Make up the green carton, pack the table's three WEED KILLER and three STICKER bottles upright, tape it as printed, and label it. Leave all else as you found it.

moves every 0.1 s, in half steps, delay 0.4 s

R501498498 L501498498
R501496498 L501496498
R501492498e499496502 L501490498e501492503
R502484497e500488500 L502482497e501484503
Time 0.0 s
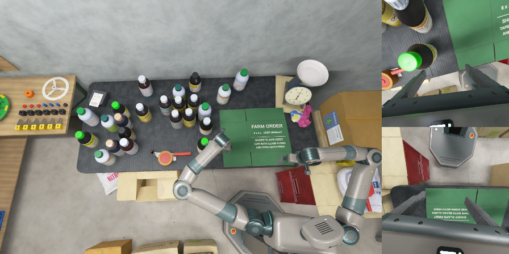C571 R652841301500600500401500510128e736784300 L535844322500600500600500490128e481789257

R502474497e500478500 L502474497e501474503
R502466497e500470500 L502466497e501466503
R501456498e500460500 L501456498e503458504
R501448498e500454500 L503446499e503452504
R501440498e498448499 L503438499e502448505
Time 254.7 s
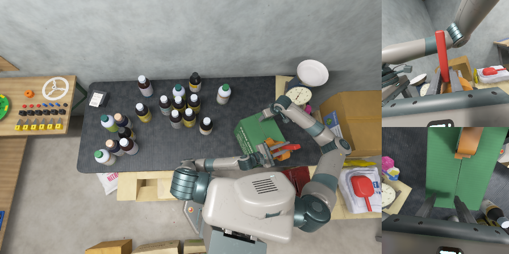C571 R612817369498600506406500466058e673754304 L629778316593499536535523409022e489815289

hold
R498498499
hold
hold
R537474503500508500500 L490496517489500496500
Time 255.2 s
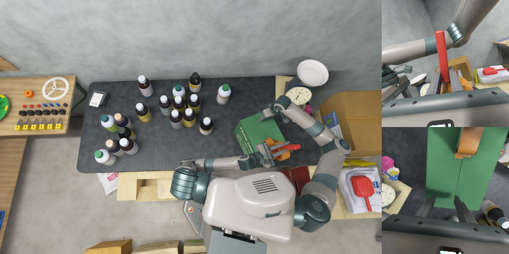C571 R612817369498600506406500466058e672754304 L629778315593499536535523409022e489815289

R579452505500514500500 L482492536482500492500
R620434507500522500500e561450465 L477488554475500491500
R634428506500522500500 L474488563474500490500
R640428500502518501500 L470490575472500489500
R634426495501510503460 L465492588468500487500
R614432481504492505460 L460494597467500486500
R589440467505472507460 L459496603464500487500
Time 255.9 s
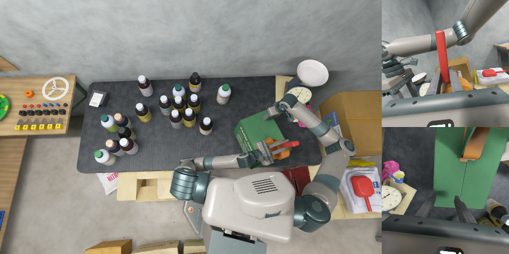C571 R624811370498600507404500473058e680748299 L627777321594499535535516408022e487814293

R562452459506458510482 L458498605464500487500
R541462456508450511500 L457500606464500487500
R524470456508448511500 L454508612464498487500
R514476455508446511500 L450516621464498487500
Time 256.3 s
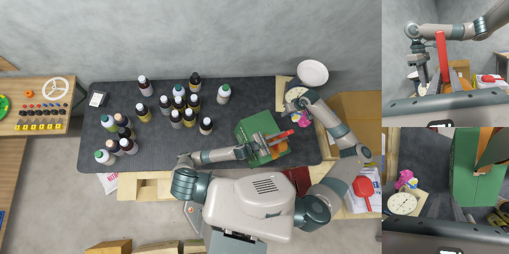C571 R644800370496600508403498476004e690741290 L622775333594499535535499406022e482810302

R507480456506446510500 L448524627464498487500
R502482455506446510500 L447530631465498489500
R499486456506448510500 L446534633466498490500
R499486456506448510500 L446534633466500490500
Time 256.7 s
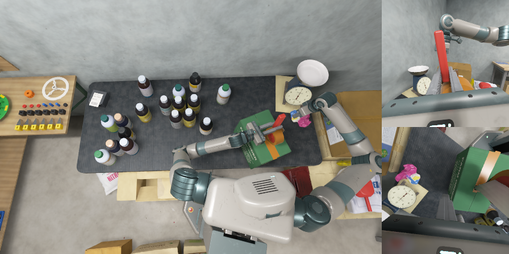C571 R651795363488599510412494452000e697738280 L616774349594499535534479408022e475806310

R499486453506448510500 L446528630467500489500
R497484452506446510500 L446526630469500490500
R495484451506446510500 L446524630469498490500
R495484451506446510500 L447522628469498490500
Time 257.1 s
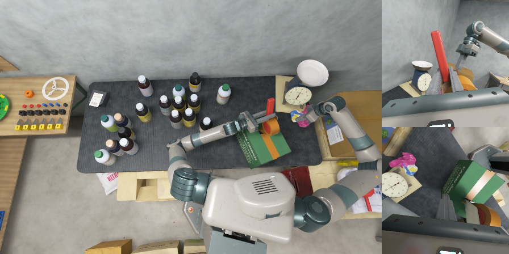C571 R652792356480598509430492429000e700737273 L609777368594499535531457415024e467798320

R495486451508446511500e511486476 L447520628467498489500
R497486452507448513500e510488478 L448520627467500489500
R497486452505448512500 L451518617469500490500
R497486452506448510500 L454518603473498492500
